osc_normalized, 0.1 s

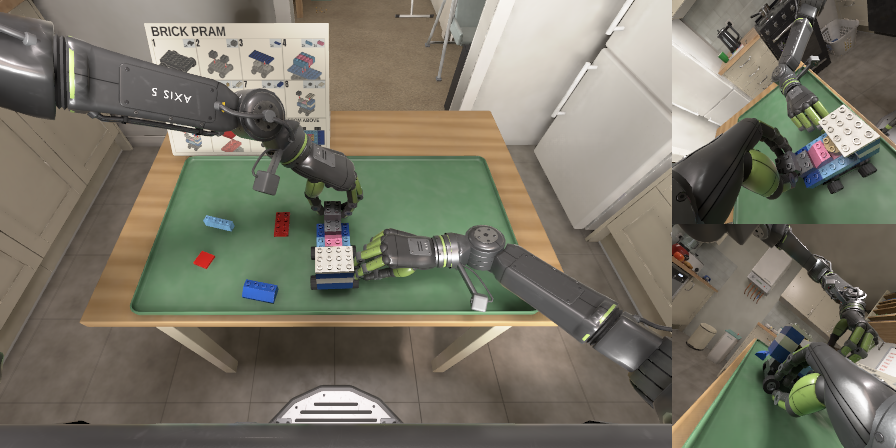R 367 -55 34, -1 70 -71, -2 71 70, 12, tips 15 33 125, 24 61 126, 6 60 125, -10 40 66, -21 39 59. L 450 5 132, 0 0 -100, -4 100 0, 26, tips 15 -25 124, 23 -66 126, 6 -67 125, -10 -42 56, -22 -42 51. Base. Head 0 55. Camera 95 -1 594, 57 0 -82, 0 -100 0

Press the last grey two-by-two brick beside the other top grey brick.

[0.000, 0.000, 0.000, 0.000, 0.000, 0.000, 0.80, 0.000, 0.000, 0.000, 0.000, 0.000, 0.000, 0.000, 0.000, 0.000, 0.000, 0.000, 0.000, 0.000, 0.000, 0.000, 0.000, 0.000, 0.000, 0.000, 0.000, 0.000, 0.77, 0.000, 0.000, 0.000, 0.000, 0.000, 0.000, 0.000, 0.000, 0.000, 0.000, 0.000, 0.000, 0.000, 0.000, 0.000, 0.000, 0.000, 0.000, 0.000, 0.000]
